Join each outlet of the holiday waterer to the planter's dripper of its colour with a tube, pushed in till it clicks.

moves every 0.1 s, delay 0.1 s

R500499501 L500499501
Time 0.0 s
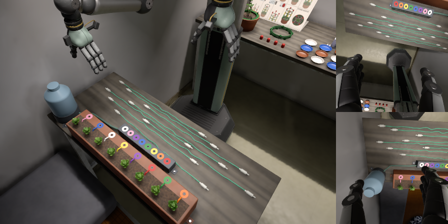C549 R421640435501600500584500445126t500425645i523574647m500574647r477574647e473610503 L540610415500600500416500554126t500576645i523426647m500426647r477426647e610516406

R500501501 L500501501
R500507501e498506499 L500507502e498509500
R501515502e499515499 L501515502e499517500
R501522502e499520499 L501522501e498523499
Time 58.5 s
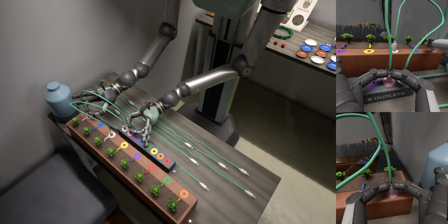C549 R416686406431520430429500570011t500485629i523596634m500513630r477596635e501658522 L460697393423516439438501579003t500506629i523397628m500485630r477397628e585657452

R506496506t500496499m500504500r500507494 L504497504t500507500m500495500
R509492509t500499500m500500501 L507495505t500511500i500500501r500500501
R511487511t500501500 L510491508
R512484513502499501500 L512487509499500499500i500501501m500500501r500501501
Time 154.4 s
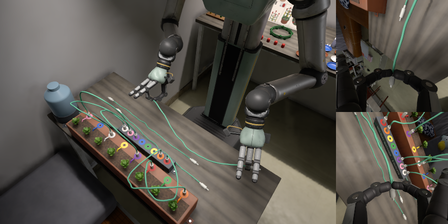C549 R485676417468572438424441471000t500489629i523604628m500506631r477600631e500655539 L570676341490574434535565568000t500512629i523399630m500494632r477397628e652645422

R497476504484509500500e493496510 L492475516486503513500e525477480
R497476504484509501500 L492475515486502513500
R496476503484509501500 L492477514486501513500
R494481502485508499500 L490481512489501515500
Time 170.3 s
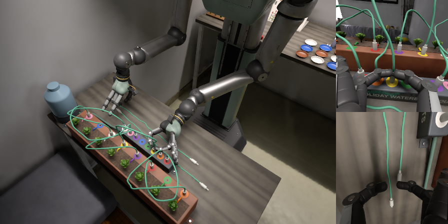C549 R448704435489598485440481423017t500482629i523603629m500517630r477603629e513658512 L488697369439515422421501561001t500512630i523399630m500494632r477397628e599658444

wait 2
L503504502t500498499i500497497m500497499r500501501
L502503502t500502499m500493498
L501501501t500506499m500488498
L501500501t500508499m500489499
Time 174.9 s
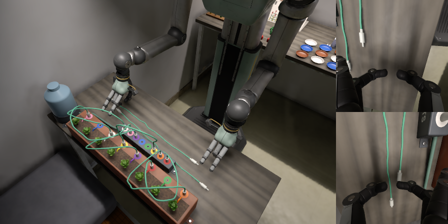C549 R448704435488598485440481423017t500482629i523603629m500517630r477603629e513658512 L555704369489599488565516574017t500518629i523399631m500483631r477398629e612659450

R500499501
hold
R500499501
hold
R500499501
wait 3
B500495500
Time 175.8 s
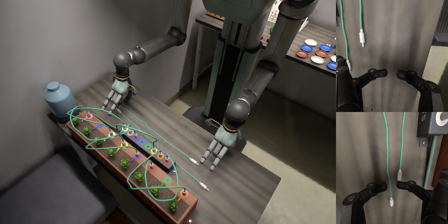C549 R447704435488598485440481423017t500482629i523603629m500517630r477603629e513658512 L555704369489599488565516574017t500518629i523399631m500483631r477398629e612659450

B500483500
B500468500
B500457500
B500457500
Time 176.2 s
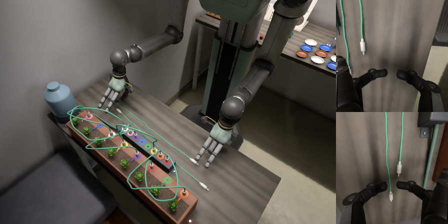C549 R438704443488598486440481423017t500482629i523603629m500517630r477603629e503658519 L546704377489599489565516574017t500518629i523399631m500483631r477398629e603659457

B500465501
B500482501
hold
R506497496501500501500
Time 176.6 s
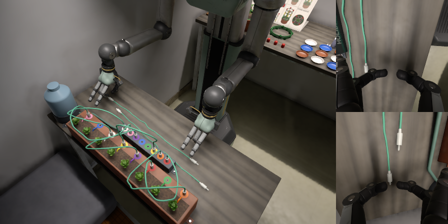C549 R430704450489598485440481422017t500482629i523603629m500517630r477603629e496658526 L538703384490599488565516574017t500518629i523399631m500483631r477398629e595659464

hold
hold
hold
hold
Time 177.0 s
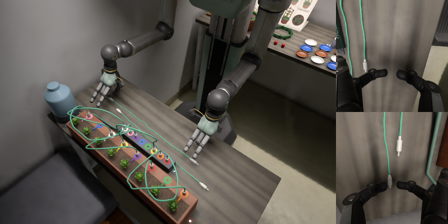C549 R431704448488598486440482422017t500482629i523603629m500517630r477603629e496658525 L540704382489599488565516575017t500518629i523399631m500483631r477398629e596659463

hold
hold
L501504500502500499500
L500509500504500497500
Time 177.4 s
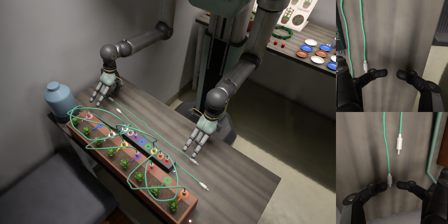C549 R431704449488598486440482422017t500482629i523603629m500517630r477603629e496658525 L539704383490599489565515575017t500518629i523399631m500483631r477398629e596659463

L499515500507500494500
L500518500509500491500
L503516502509500492500
L506512507507500494500
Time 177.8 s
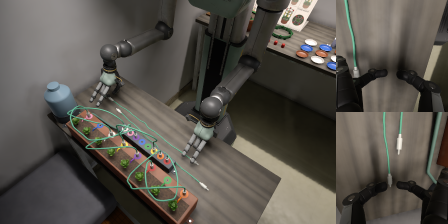C549 R431704449488598486440482422017t500482629i523603629m500517630r477603629e496658525 L540711383501600501566499575017t500518629i523399631m500483631r477398629e592659455

L512507515504500497500
L518502521
L522501525
L520498524499500501500i500498498
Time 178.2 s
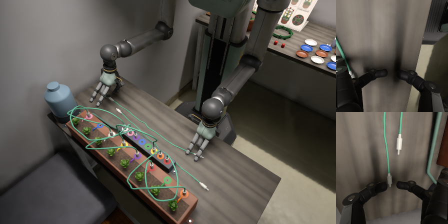C549 R431704449488598486440481422017t500482629i523603629m500517630r477603629e496658525 L546713391503600504566495575017t500518629i523398629m500483631r477397628e597659462

L513493515497500502500
L502488502495500504500i500498498
L488486486494500506500i500498498
L476487473494500506500
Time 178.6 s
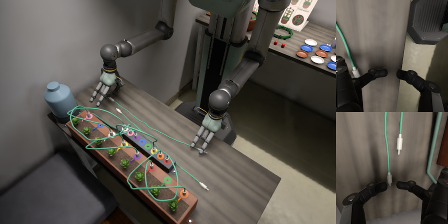C549 R431704449488598486440482422017t500482629i523603629m500517630r477603629e496658525 L547709392497600498566504575017t500518629i523398630m500483631r477397629e600659467

L471491466494500504500
L472495467496500503500
L479498475497500503500
L488500487
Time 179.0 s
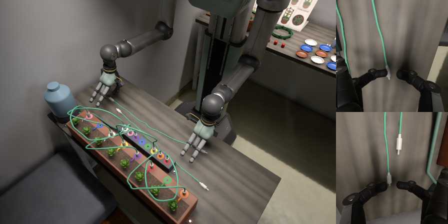C549 R431704448488598486440482422017t500482629i523603629m500517630r477603629e496658525 L535707378492599492565512575017t500518629i523398630m500483631r477397629e592659457

L496500495
hold
hold
hold
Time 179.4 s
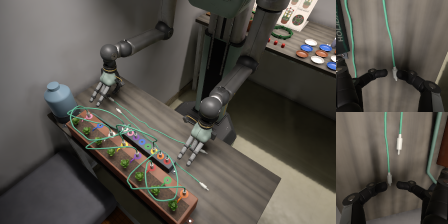C549 R431704449488598486440482422017t500482629i523603629m500517630r477603629e496658525 L534707377491599491565512575017t500518629i523398630m500483631r477397629e591659456

hold
L500499501
hold
hold
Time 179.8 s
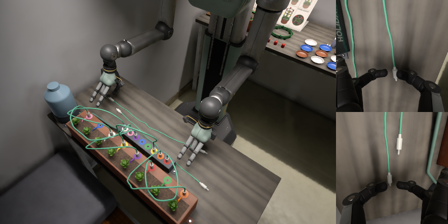C549 R431704449488598486440482422017t500482629i523603629m500517630r477603629e496658525 L534707377491599491565513575017t500518629i523398630m500483631r477397629e591659456

hold
hold
hold
R502508499501501499500 L501504500500494500500
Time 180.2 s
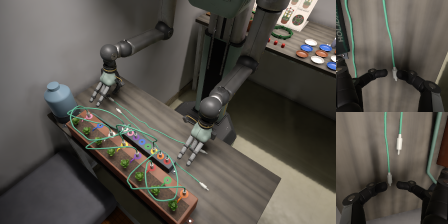C549 R431704449488598486440482422017t500482629i523603629m500517630r477603629e496658525 L534707377491599491565513575017t500518629i523398630m500483631r477397629e591659456

R503517497502501498500 L502509500500489500500
R503522497503501498500 L503512501500487500500
R503521497502501499500 L502513501500488500500
R502516499501501499500 L501512501500492500500
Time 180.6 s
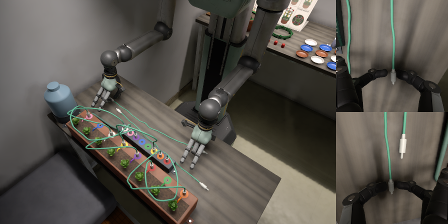C549 R432713447491599489438486423017t500482629i523603629m500517630r477603629e494657524 L535712377493599490551512585017t500518629i523398630m500483631r477397629e593659455

R501509500 L501509501
L501505501
Rt500499502
Rt500498503 Lt500502502
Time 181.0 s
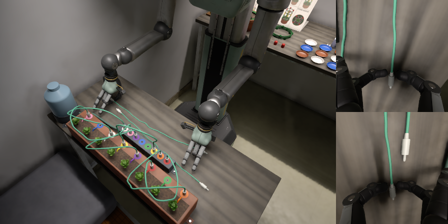C549 R432714447491599490437487423016t500483627i523603629m500517630r477603629e494657523 L535714377494599489549512587015t500517627i523398630m500483631r477397629e593659455

Lt500502503
Rt500499503m500499501 Lt500501503i500499499m500502500
Rt500503502m500496500 Lt500497502m500505500
Rm500495500
Rm500495500 Lm500505500
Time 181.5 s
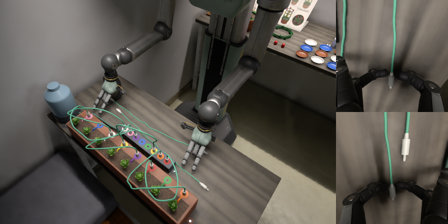C549 R432714447492599490437487423013t500484627i523603629m500515631r477603629e494657523 L535714377494599490549512587012t500515627i523399630m500486631r477397629e593659455

Rt500502502m500495500 Lt500498502m500505500
Rt500502502m500495500 Lt500498502m500505500
Rt500502502m500495500 Lt500498502m500505500
Rt500498502m500499500 Lt500499500i500499499m500505497r500501501
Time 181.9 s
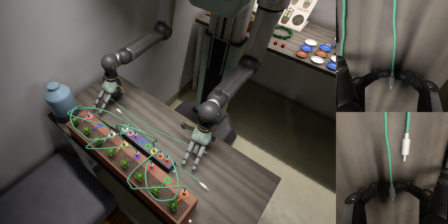C549 R432714447492599490437487423006t500487627i523603629m500510631r477603629e494657523 L535714377494599490549512587004t500513627i523399630m500491631r477397629e593659455

Rt500505498i500498501m500488492r500497502 Lt500491496i500501501m500518488r500505504
Rt500512492i500495504m500478482r500495505 Lt500484490i500504504m500527477r500506505
Rt500518488i500494505m500471474r500494505 Lt500483488i500507506m500529474r500506505
Rt500518489i500494505m500473477r500494505 Lt500483489i500508506r500506505
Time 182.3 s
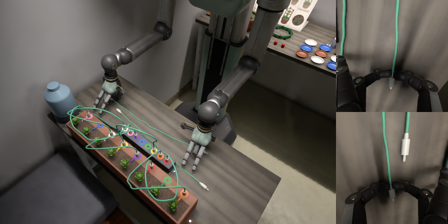C549 R432714447492599490437487423000t500488626i523600632m500506629r477599632e494657523 L535714377494599490549512587000t500511626i523401633m500493630r477402632e593659455

Ri500494505r500494505 Lm500528476r500506505
Rt500517490i500494505m500475480r500494505 Li500506504r500507505
Rt500515492i500493505m500477483r500493505 Li500506504m500529476r500507504
R501499501t500513493m500480486r500497502 L501499501i500507504r500507504
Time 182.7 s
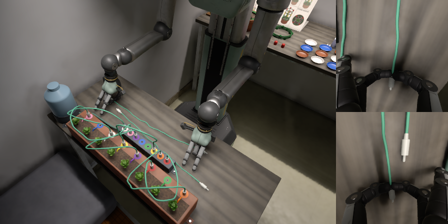C549 R432714447491599490438487423000t500489626i523593637m500506628r477593637e494657523 L535714377494599489549512586000t500510625i523409639m500493629r477409638e593659455

R501495501t500511495i500499501m500482489 L500495501t500483490r500507504
R502489500t500509496i500500499m500485491 L499489501i500504502m500529475r500507504
R503484499t500507497i500502499m500488493 L498483502t500482489i500504502m500530474r500507504
R504484499t500505498i500503498m500491495r500501499 L498484503t500482488i500504502m500530473
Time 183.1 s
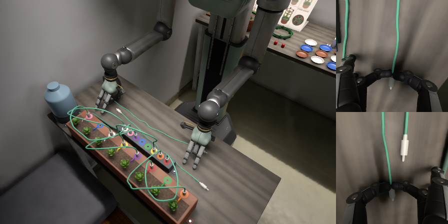C549 R433712447491599490438487423000t500489628i523590639m500506630r477591639e494657523 L535712377494599490549512586000t500510626i523415642m500494630r477416642e593659455

R504487499t500502500i500502499m500495498r500502498 L498488503
R503493499t500503499i500505496r500503497 L498493502i500504502r500502501
Ri500505496r500504497
Ri500506495
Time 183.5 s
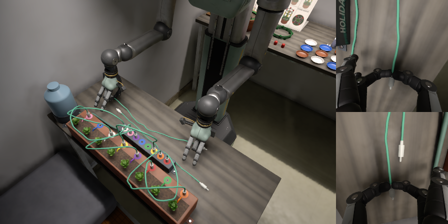C549 R434707446491599490438486423001t500488629i523593637m500506631r477592637e494657523 L534707378494599489549512586000t500510627i523420644m500493631r477421645e593659454

hold
Ri500507494r500506496 L501499501
Ri500507494r500509493
Ri500507494
Ri500507494
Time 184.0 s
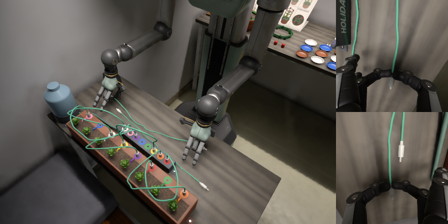C549 R434707446491599490438487423001t500488629i523598633m500506631r477601631e494657523 L534707378494599489549512586000t500510627i523421645m500493631r477421645e593659454

hold
hold
hold
hold
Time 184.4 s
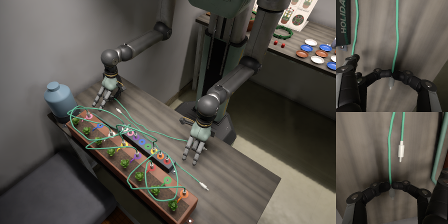C549 R434707446491599490438487423001t500488629i523604628m500506631r477603629e494657523 L534707378494599489549512586000t500510627i523421645m500493631r477421645e593659454

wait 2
Li500487493r500487493
Li500480488r500480488
Li500481488r500482488
R500499501 Li500487490r500487490
Li500492493r500491492
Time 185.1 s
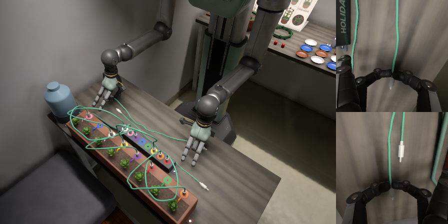C549 R434707446491599490438487423001t500488629i523604628m500506631r477603629e494657523 L534707378494599490549512586000t500510627i523405635m500493631r477405636e593659454

hold
Li500496496
Li500496496
hold
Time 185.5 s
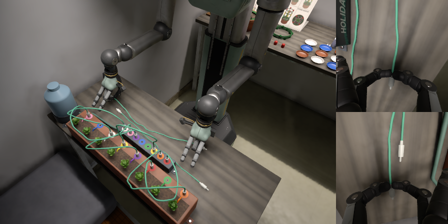C549 R434707446491599490438487423001t500488629i523604628m500506631r477603629e494657523 L534707378494599489549512586000t500510627i523399631m500493631r477396628e593659454

hold
R502496501498501502500 L500496501498499502500
R503491502495503503500 L500492501496498503500
R504485504491505505500 L500485502493496504500
R506479504488507508500 L500480502491495506500
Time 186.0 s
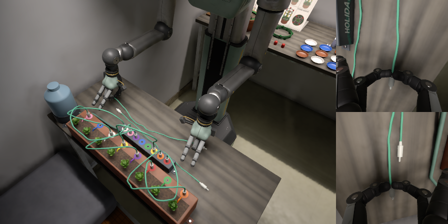C549 R434705446488598485436481426001t500488629i523604628m500506631r477603629e498658527 L533705378491599485547517587000t500510627i523399631m500493631r477396628e596659456

R507476505486508509500 L498477503490494507500
R507476505485508509500 L498477503489493508500
R507476504485508509500 L498477502489493508500
R507476504485509510500 L498477502489494508500
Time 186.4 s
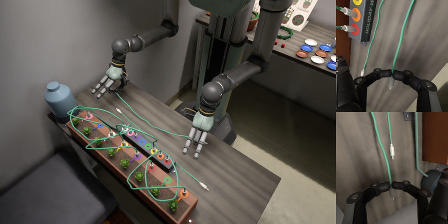C549 R437695448473591467432458440001t500488629i523604628m500506631r477603629e505659540 L532695378483594469535535587000t500510627i523399631m500493631r477396628e607659457

R507476504485509510500 L497476502489494508500
R507476504485508509500 L497476503489494508500
R507476504485508508500e497495529 L497476504490494510500
R507476504486509508500e497495523 L496476504490495513500
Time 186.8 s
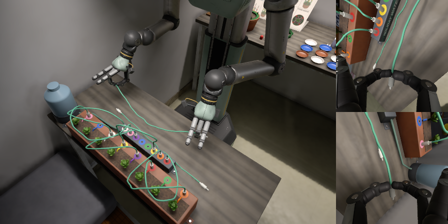C549 R439684449456577453432437461001t500488629i523604628m500506631r477603629e504658555 L531685378476585452522553582000t500510627i523399631m500493631r477396628e623654446

R508476505486509507500e501496516 L494474505490496515500
R508475505486510506500e508498510 L494473505491496516500
R508476505486510506500 L494473505491496516500
R507475505487510506500 L493473505490496517500
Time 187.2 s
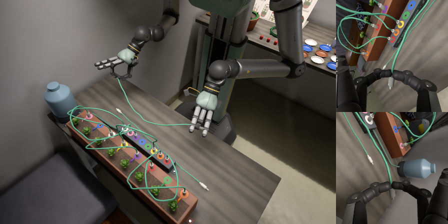C549 R442673450442561446435425485001t500488629i523604628m500506631r477603629e507656561 L528674380463570439503567574000t500510627i523399631m500493631r477396628e633647436

R507476504487509506500 L494474505490496517500
R506478503486509505500 L495476505492496516500e501502508
R503481500485508502500 L493480505494496516500e502502507
R500486495484506498500 L493486503496495517500
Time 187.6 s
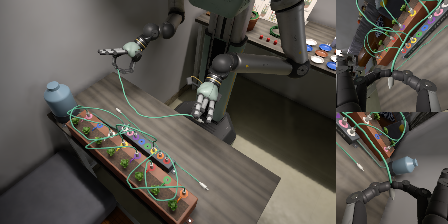C549 R444664452431546444440420507001t500488629i523604628m500506631r477603629e514656561 L526664381453553429484574565000t500510627i523399631m500493631r477396628e634647438

R496491491483504496500 L492491503499495518500
R494493489483503494500 L491493504501496518500
R494493488482503493500 L491494505501496518500
R495494488482503493500 L492494504501496518500
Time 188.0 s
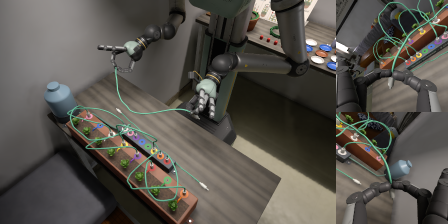C549 R442659447429535439437430533001t500488629i523604628m500506631r477603629e513656561 L522659382446536424458567562000t500510627i523399631m500493631r477396628e635649442

R495494489482503493500 L493494504501496519500
R495494489482503493500 L492495503501496519500
R495494488482502493500 L491495503501496518500
R493494485482502493500 L489495502502496518500
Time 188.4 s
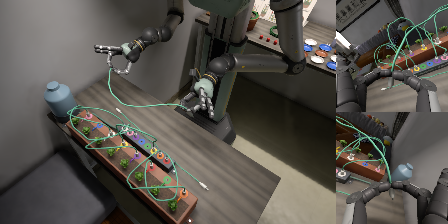C549 R440657441430526434432449552001t500488629i523604628m500506631r477603629e511656560 L518657383443522421438551559000t500510627i523399631m500493631r477396628e632651447

R491497480483500493500 L482497499504496518500
R490500474483498494500 L474499495505496517500e471511504
R487503468484496494500 L467501492507496517500e463512502
R485505464485495494500 L463504490508497516500
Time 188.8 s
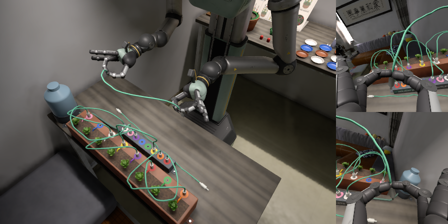C549 R437656433432517429428468562001t500488629i523604628m500506631r477603629e508658556 L510656382443512419425532557000t500510627i523399631m500493631r477396628e625654449

R487508461486495495500 L462512492507497514500
R491511461488496495500e484502469 L463521496505497512500
R494514459491497495500 L464531501503498509500
R497517458494498495500 L464537504501498507500
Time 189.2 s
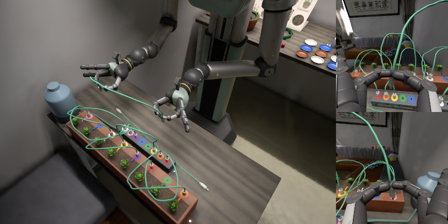C549 R431660413438506422422490561001t500488629i523604628m500506631r477603629e500659540 L492663378446507416417507555000t500510627i523399630m500493631r477396628e602659452

R499521459495499495500 L465542505501498506500
R499525463496499496500 L468543505501499505500
R500528473 L476540503e462496504
R501528484 L485533501e470496501
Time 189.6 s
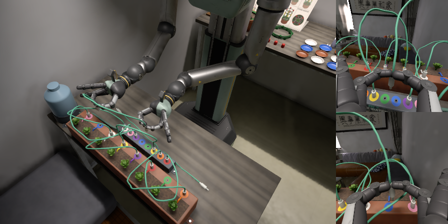C549 R430670396440504420420499560001t500488629i523604628m500506631r477603629e499658524 L477681380447503415415500553000t500510627i523399630m500493631r477396628e584658457

R502521493500500499500 L493523501500500500500e480496500
R501510499 L499512502e490498500
R501504501 L501504501e496499499
Le498500500
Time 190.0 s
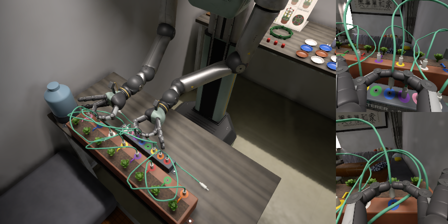C549 R430678393440505420420500560001t500488629i523604628m500506631r477603629e499657521 L474689380447503415415500553000t500510627i523399630m500493631r477396628e579657457

L501500500
hold
hold
hold
